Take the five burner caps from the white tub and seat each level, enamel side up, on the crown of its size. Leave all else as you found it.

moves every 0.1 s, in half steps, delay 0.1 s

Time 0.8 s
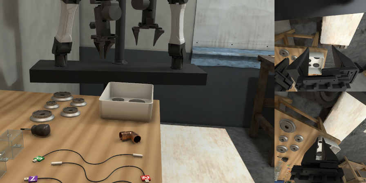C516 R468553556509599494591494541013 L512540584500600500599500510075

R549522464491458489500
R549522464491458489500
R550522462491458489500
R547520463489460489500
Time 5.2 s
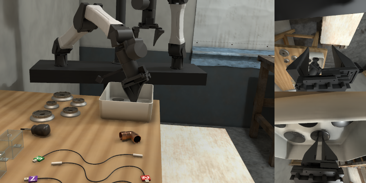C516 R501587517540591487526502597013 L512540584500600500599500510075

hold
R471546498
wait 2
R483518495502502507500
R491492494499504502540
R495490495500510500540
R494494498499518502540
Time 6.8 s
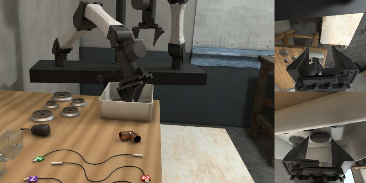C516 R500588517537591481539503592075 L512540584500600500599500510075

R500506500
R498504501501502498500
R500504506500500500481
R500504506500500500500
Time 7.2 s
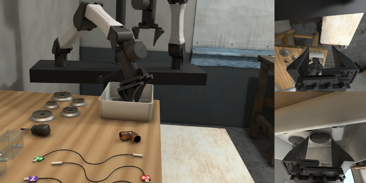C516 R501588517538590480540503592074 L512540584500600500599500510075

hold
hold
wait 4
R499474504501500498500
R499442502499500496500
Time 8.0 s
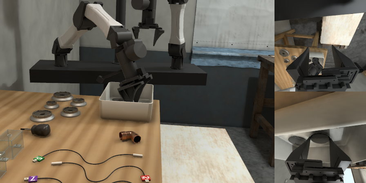C516 R501588517538590480540504592064 L512540584500600500599500510075

R502404499496500491500
R502374486492502485500
R481366470490508485500
R452384456491516487500
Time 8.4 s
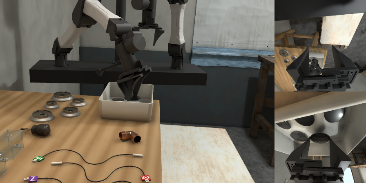C516 R499575517540589480540502591064 L512540584500600500599500510075

R419426447494524492500
R399466444497528495500
R392494448499530498500
R392504448498530499500
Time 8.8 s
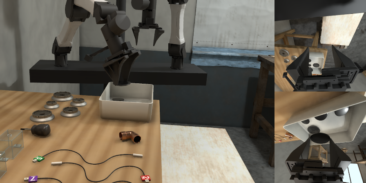C516 R483566508539588473554502584064 L512540584500600500599500510075

R393504444498530499500
R392500440498528499500
R392496440496528499500
R392502442496530501500
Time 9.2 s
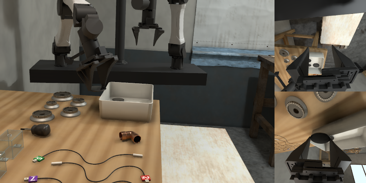C516 R462569500532589467569502573064 L512540584500600500599500510075

R393510442498530501500
R393516442499530502500
R395518443500528500500
R394516446500528500500
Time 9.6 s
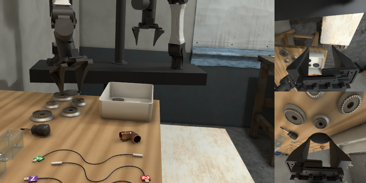C516 R445572491525589463580503560064 L512540584500600500599500510075

R407516452498524501500
R426518459498520501500
R450520472496514501500
R472518482496508501500
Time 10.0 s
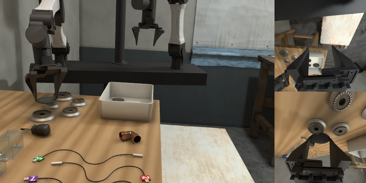C516 R426577483517590460588504547064 L512540584500600500599500510075

R487510488
hold
R502498494
hold
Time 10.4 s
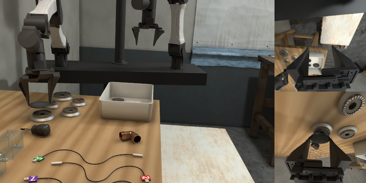C516 R423579482516590459589505545064 L512540584500600500599500510075

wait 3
R508502494498486499500
R513508491498472499500
R511512489499470498500
R511512489499476498500
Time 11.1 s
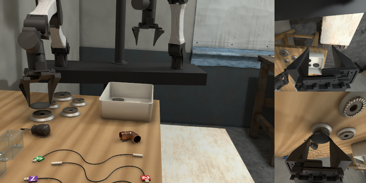C516 R424581482519590461586504552064 L512540584500600500599500510075

R513510491499484498500
R505508491498494499500
R503506490498498499500
R501504490
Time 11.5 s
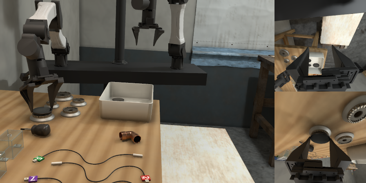C516 R426585482523591465579503561064 L512540584500600500599500510075

R504504493
R502508494
hold
hold
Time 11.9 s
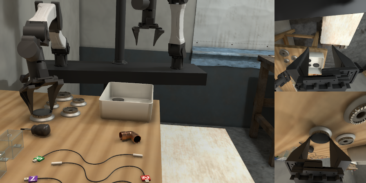C516 R426586481523591465580503561064 L512540584500600500599500510075

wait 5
R503504497498498499511
hold
hold
hold
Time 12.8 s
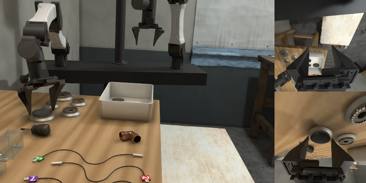C516 R426586481523591464579503561075 L512540584500600500599500510075

R502496499
R503478497
R512462503497504497500
R531450515495514496500
R555450534495524496460
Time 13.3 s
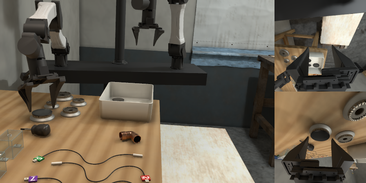C516 R428581482523590463581503558075 L512540584500600500599500510075

R579452546494532498460
R592458552492538498460
R597464553494542498460
R597466555494542498500
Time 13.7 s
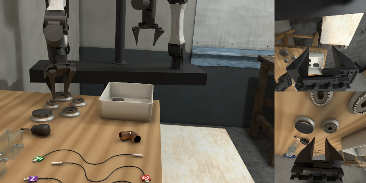C516 R444574491515588455593504538033 L512540584500600500599500510075

R597466555494542498500
R598464558494542500500
R601462556494542500500
R601466556496542499500
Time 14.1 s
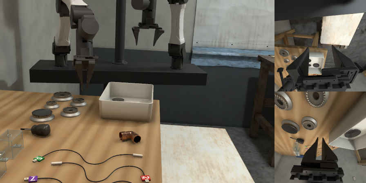C516 R463569501502587451599505511013 L512540584500600500599500510075

R603468555497542497500
R597498547501538498500
R577544537509532498500
R554582529517522498500
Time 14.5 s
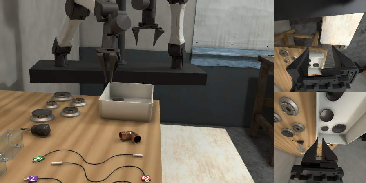C516 R480567509492587451599502487013 L512540584500600500599500510075

R528594520519512499500
R510578509516506500500
R504556501511502499500
R505532497505500497500
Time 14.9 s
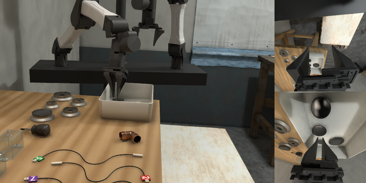C516 R484582512489592461598504482013 L512540584500600500599500510075

R502516499
hold
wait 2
R496510501
hold
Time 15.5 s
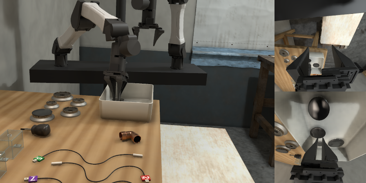C516 R484582511491592461598502482013 L512540584500600500599500510075

hold
hold
R496520501504500501500
R494530500
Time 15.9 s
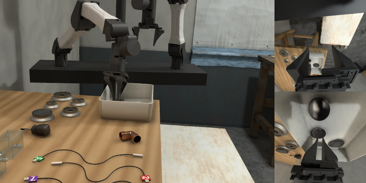C516 R484583512491592462598502482013 L512540584500600500599500510075

R494532500503500503500
R496526501
R496520501
R493520502504500501500
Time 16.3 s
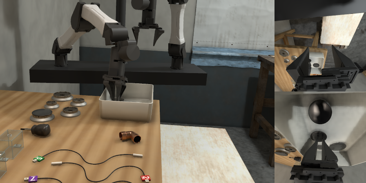C516 R484586512490592463598503482013 L512540584500600500599500510075

R491534510507500504500
R493546517509498505500
R508546523510486503500
R529546531510474501500
R547544533508462500500
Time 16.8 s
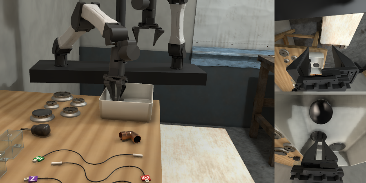C516 R486586513493592462599504489013 L512540584500600500599500510075

R558542537508456500500
R562542540508454500500
R559542541509458498500
R548542538511464499500
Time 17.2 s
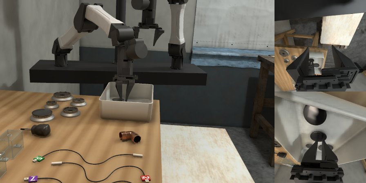C516 R495586515502592460599504515013 L512540584500600500599500510075

R536542535510472501500
R523542529510482501500
hold
hold
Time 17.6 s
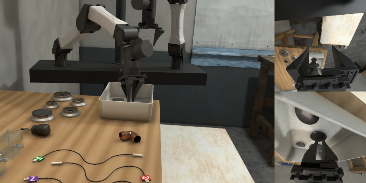C516 R499586516508591460596503526013 L512540584500600500599500510075

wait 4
R503518513506496502500
R501494502502498501540
R497488497502498501540
R493490496501498498540
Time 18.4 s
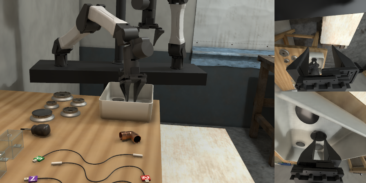C516 R498584515507591460596504526048 L512540584500600500599500510075

R495498496501500498520
hold
R498494493
R497498495
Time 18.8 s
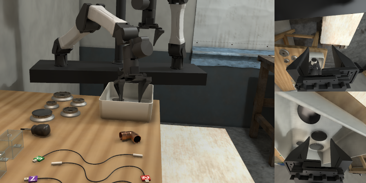C516 R497585516507592460596504526068 L512540584500600500599500510075

R499508498501500498500
R496518499
R496514499
R498510499
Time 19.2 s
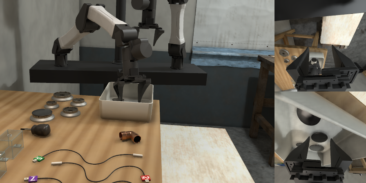C516 R497587515508592461596503526068 L512540584500600500599500510075

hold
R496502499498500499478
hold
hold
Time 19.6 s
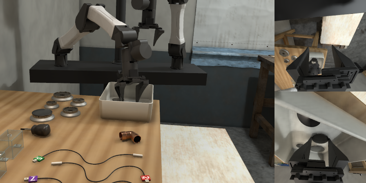C516 R497588516508591459596503527054 L512540584500600500599500510075

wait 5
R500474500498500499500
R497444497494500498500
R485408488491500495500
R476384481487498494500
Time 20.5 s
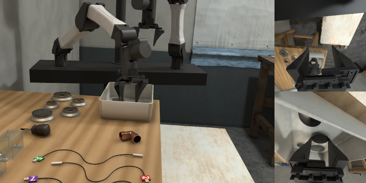C516 R496584516507591459596504526054 L512540584500600500599500510075

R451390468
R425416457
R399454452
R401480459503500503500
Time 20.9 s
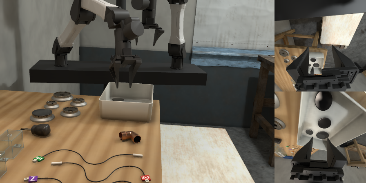C516 R486567510510588454596503527046 L512540584500600500599500510075

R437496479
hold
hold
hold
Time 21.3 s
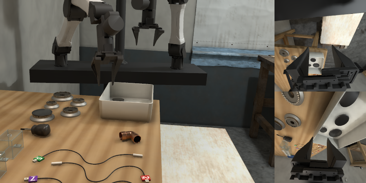C516 R475566505508589455596504526046 L512540584500600500599500510075

R500500500500500500500
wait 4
R513498506500490500522
R524498511502480499500
R535498516502472499500
R541500517502466501500
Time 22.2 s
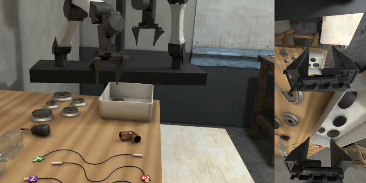C516 R479566507513589457593503536068 L512540584500600500599500510075

R544506520501462502500
R545512525503460503500
R545518527506460502500
R544526529506460502500
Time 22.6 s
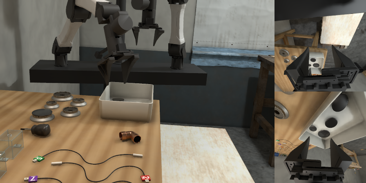C516 R487567511522590463582503557068 L512540584500600500599500510075

R543542526505462504500
R537556523505464504500
R531566517503474503500
R520566510503484503500
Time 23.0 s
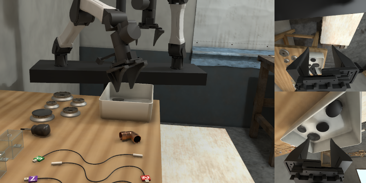C516 R493574515528592471568503573068 L512540584500600500599500510075

R511558505
R505546504
R501530504
R501516502502498501500
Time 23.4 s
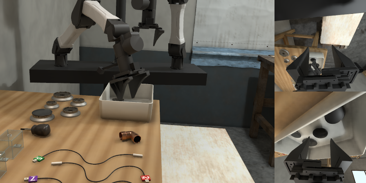C516 R495583515528592472565503576068 L512540584500600500599500510075

hold
R505508505
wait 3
R502522501
R501534498499498502500
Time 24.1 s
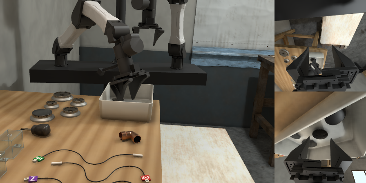C516 R495584515528592473565503576068 L512540584500600500599500510075

R504534501
R498524499
R498516501
R500514506
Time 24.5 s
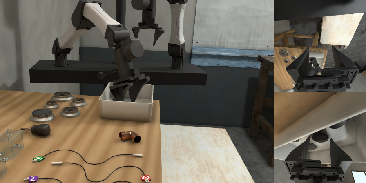C516 R495588514528592472565503576068 L512540584500600500599500510075

R498514506501500502500
hold
R497510503501500502478
R497510503
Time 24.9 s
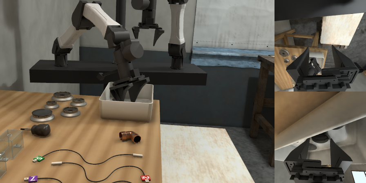C516 R495588515528592472565503576063 L512540584500600500599500510075

hold
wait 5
R497484503500500500500
R496456501498500499500
R496416499497500497500
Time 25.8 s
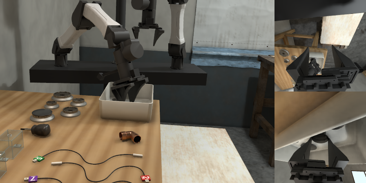C516 R495587515528592472565503576054 L512540584500600500599500510075

R493386488494502492500
R473378468490504491500
R444390456490508491500
R415426446493512494500
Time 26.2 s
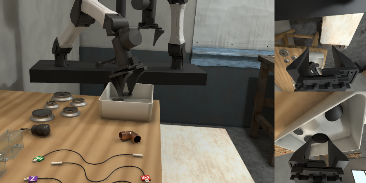C516 R491572513528591471566503575054 L512540584500600500599500510075

R401458446497514497500
R394484448499514502500
R395494453501514502500
R397498453502514501500
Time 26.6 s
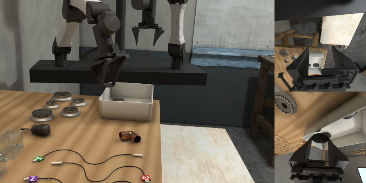C516 R472567503525591468573504568054 L512540584500600500599500510075

R397502453502514501500
R401518459501512502500
R413538462501510502500
R437558473502508501500
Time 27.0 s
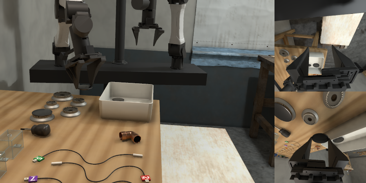C516 R453569496521592467579504561054 L512540584500600500599500510075

R463566482
R482558491
R493540494
R501520496
